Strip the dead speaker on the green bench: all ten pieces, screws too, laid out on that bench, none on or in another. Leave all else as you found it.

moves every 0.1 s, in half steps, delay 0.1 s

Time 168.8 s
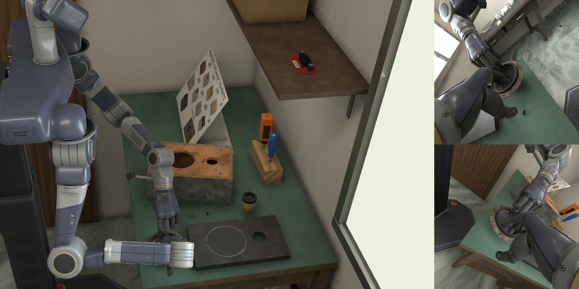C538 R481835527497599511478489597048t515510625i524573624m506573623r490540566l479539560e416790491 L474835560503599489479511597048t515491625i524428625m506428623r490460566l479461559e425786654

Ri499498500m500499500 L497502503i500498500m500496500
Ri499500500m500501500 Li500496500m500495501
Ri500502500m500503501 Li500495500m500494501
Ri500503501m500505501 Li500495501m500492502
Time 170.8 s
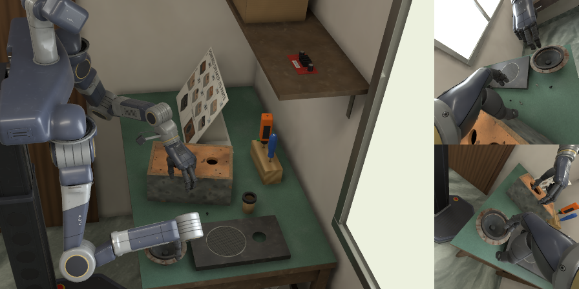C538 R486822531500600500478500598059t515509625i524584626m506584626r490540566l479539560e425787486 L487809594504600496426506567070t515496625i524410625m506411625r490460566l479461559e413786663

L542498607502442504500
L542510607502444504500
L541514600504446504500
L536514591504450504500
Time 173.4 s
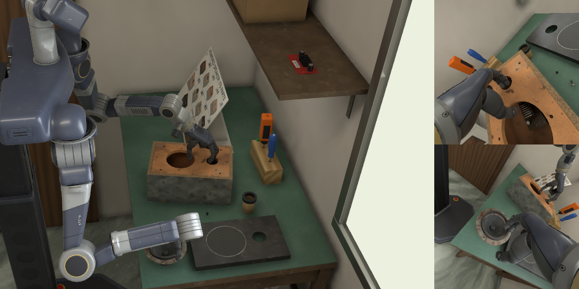C538 R486822531500600500478500598059t515509625i524584626m506584626r490540566l479539560e425787487 L503818633499600500400499502056t515491625i524421625m506420626r490460566l479461559e407788661

L497506500t500496500i500505500m500505500
Lt500496500i500505500m500505500
Lt500496500i500505500m500500499
Lt500495500i500499500
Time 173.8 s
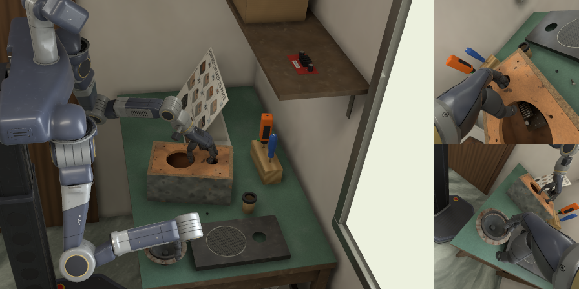C538 R486822531500600500478500598059t515509625i524584626m506584626r490540566l479539560e425787487 L503820633500600500400499502047t515487625i524426625m506425626r490460566l479461559e406789660

Lt500495500m500499500
Lt500494500
Lt500494499
Lt500499500
Lt501487497i499507499m500507498r500500499l500500499
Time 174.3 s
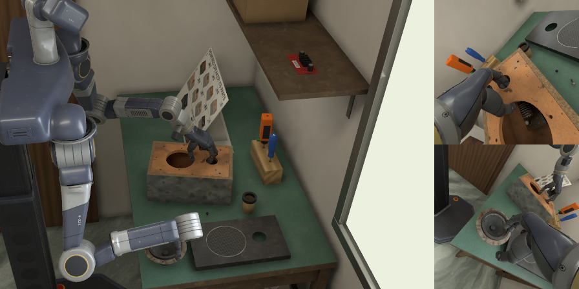C538 R486822531500600500478500598059t515509625i524584626m506584626r490540566l479539560e425787487 L503820633499600500400499502042t515481625i524425625m506423626r490460566l479461559e406789660

Lt502474493i499514497m500514496r500500497l500500498
Lt503464488i498518496m499518494l501500497
Lt503466488r500500497
Lt503465488i499517496m499517494r500500497l501499497
L499492501r500500497
L499486501r500500497l500500498
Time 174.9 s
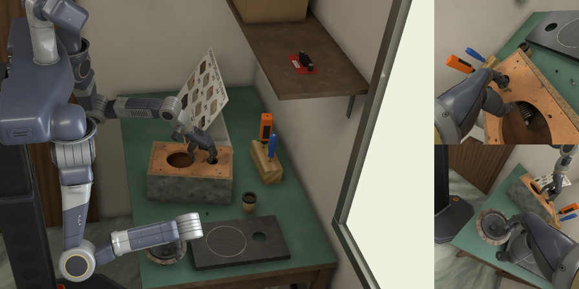C538 R486822531500600500478500598059t515509625i524584626m506584626r490540566l479539560e425787486 L503820633499600500400499502036t515478624i523428625m507426625r490460562l479460555e406789660

L499484499t503469490i499516496m499515495r500500497l500500498
L499482499t502474492i499513497m499513496l500500498
L497472500t502470491i499515497m498514496r500499498l500499498
L499458501t503467489i499516496m498516495
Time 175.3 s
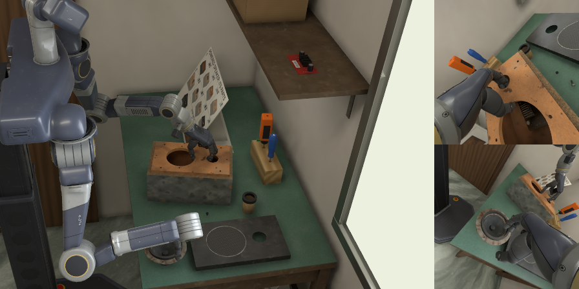C538 R486822531500600500478500598059t515509625i524584626m506584626r490540566l479539560e425787486 L503817633500600500400499502036t515479624i523428625m507426625r490460558l479460553e407788661

L497456500t503465487i499517495r500499498l500499499e519484520
L497464500m499517494r499499499l500499499e518486519
L497478500e512492511
Lt503465488i499517496r499499499e507496504
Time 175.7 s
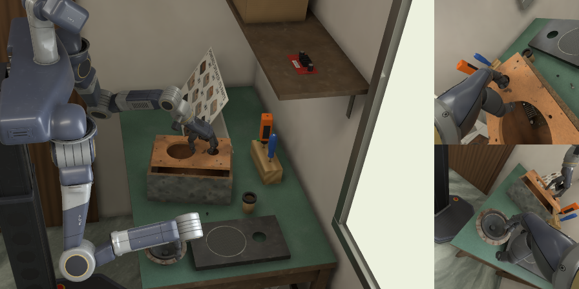C538 R486822531500600500478500598059t515509625i524584626m506584626r490540566l479539560e425787487 L503809633500600500400500502036t515478624i523428625m507426625r490459557l478459551e410786664

hold
hold
L488492516500510500500r500498499
L474488534500522500500
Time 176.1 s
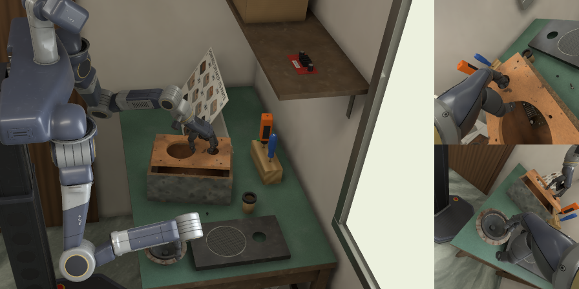C538 R486822531500600500478500598059t515509625i524584626m506584626r490540566l479539560e425787487 L503809633500600500400500503036t515478624i523428625m507426625r490458556l478459551e410785665

L460482555500536500500
L446478570500548500500
L438478582500556500500e444468549
L434480586500558503500
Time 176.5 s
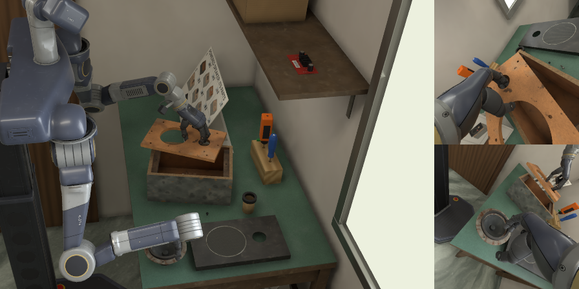C538 R486822531500600500478500598059t515509625i524584626m506584626r490540566l479539560e424787487 L493805646500600501405500532036t515478624i523428625m507426625r490457556l478459551e401784670

L431484586500560503500
L431488586499560501500
L430492588499560501500
L428496589500560500500
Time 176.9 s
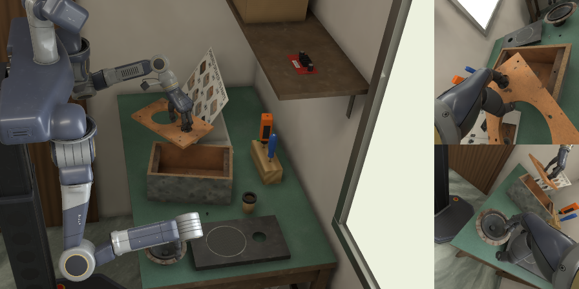C538 R486822531500600500478500598059t515509625i524584626m506584626r490540566l479539560e425787487 L479803665500600500428500570036t515478624i523428625m507426625r490457556l478459551e391776678

L427500588500560500500e487458537
L428506586500558503500e494456536
L439522575500550503500e502466527
L451544558500540503500e506480514
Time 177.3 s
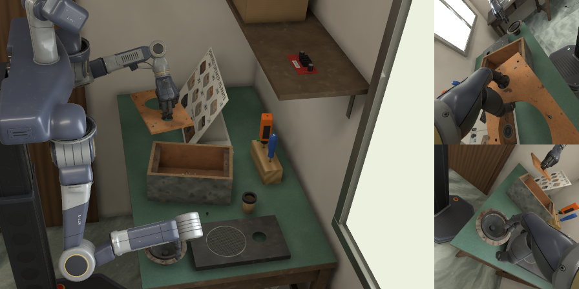C538 R486822531500600500478500598059t515509625i524584626m506584626r490540566l479539560e425787486 L464804683501600500464500593036t515478624i523428625m507426625r490457556l478459551e387768685

L467576538501524501500e506502500
L484598520501510501500e508518488
L492610506e512528481
L497608500e516526480
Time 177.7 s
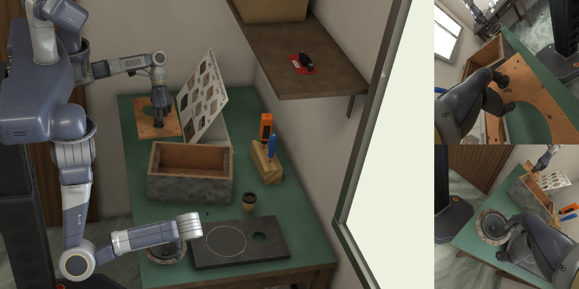C538 R486822531500600500478500598059t515509625i524584626m506584626r490540566l479539560e425787486 L458822691501600499479501598036t515478624i523428625m507426625r490457556l478459551e388768686

L497594497e519522482
L497576497e518516487
L499558499e517512491
L499546499e515508492
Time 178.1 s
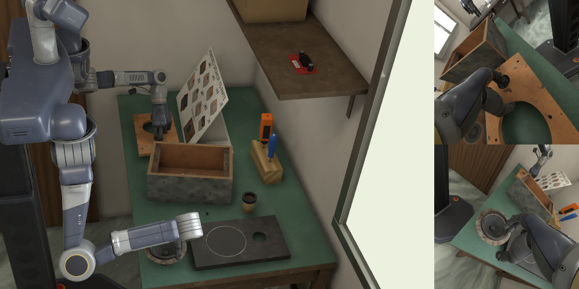C538 R486822531500600500478500598059t515509625i524584626m506584626r490540566l479539560e425787486 L458843691500600499479501598036t515478624i523428625m507426625r490457556l478459551e392773682

L499530499
L499518499
hold
hold
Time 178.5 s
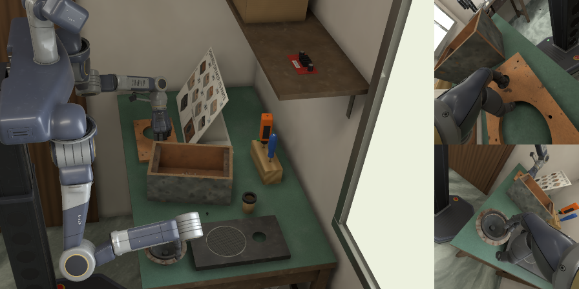C538 R486822531500600500478500598059t515509625i524584626m506584626r490540566l479539560e425787486 L458849691500600500479500598036t515478624i523428625m507426625r490457556l478459551e395774681

hold
L499502499t502473492i500513497m499513496
Lt501491498i500504499m500504499
Lt500501500i500499500m500499500
Lt500502500i500498500m500498500
Lt500503500i500497500m500497500
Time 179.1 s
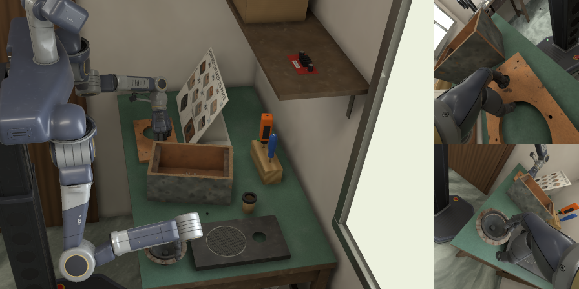C538 R486822531500600500478500598059t515509625i524584626m506584626r490540566l479539560e425787487 L458849691500600500479500598039t515480624i523426625m507425625r490457556l478459551e395774681

Lt500504500i500496500m500496500
Lt500511500i500490500m499491500r500502504l500500503
Lt500512500i500489500m499490500l500501503
Lt500511500i501490500m499491500r500502507l501502506
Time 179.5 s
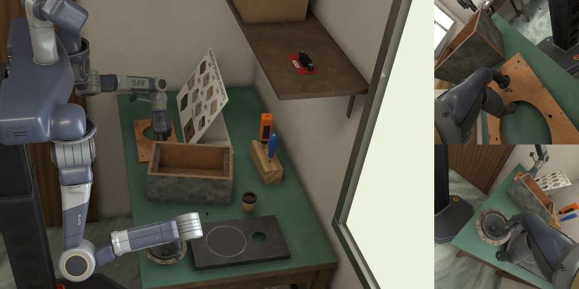C538 R486822531500600500478500598059t515509625i524584626m506584626r490540566l479539560e425787486 L458849691500600500479500598050t515485624i523420625m507419625r490458558l478459552e395774681

Li501493500m499494500r500500504l500501504
Lt500499500i501499500m500501500r500501506l501501505
Lt500488500i500505500m500504500r500501503
Lt501475497i499512499m500511499r500501500l501500500
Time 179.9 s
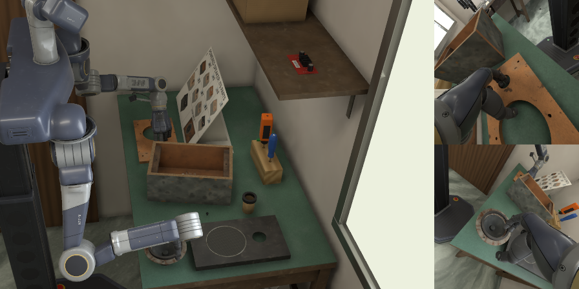C538 R486822531500600500478500598059t515509625i524584626m506584626r490540566l479539560e425787486 L458849691500600500479500598063t515492624i524415625m506414625r490459564l479461558e395774681

Lt502464493i499518499m500516498r500500497l500500497
Li499515498m500515497l501500497
R499498501t500496500i500505500m501505500 L499496499t501483496m500511498r500500497l501500498
R501492517500502500500t500495500 L499478499t500492499i500507500m499506500r500500497l501499498
